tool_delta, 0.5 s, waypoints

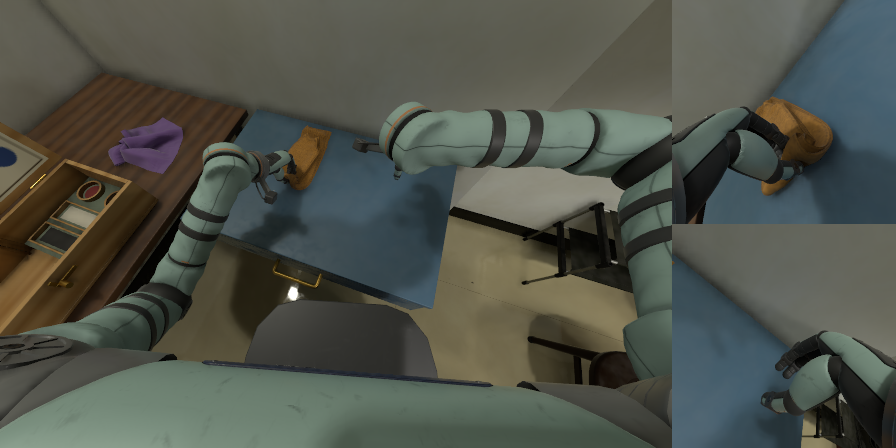R 141 406 316, 0 100 0, 52 0 86, 29, tips 13 19 105, 18 60 105, 3 60 105. L -131 491 359, 7 99 13, -50 15 -85, 8, tips 13 -27 105, 18 -48 106, 3 -48 105. Base. Head 4 55. Camera 1288, -1 91 41, 100 1 0

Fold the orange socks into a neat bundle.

R500500500500500500501t500500500i500499500m500499500 L500493498495500499492t500488497i499509498m501504499 B500500500
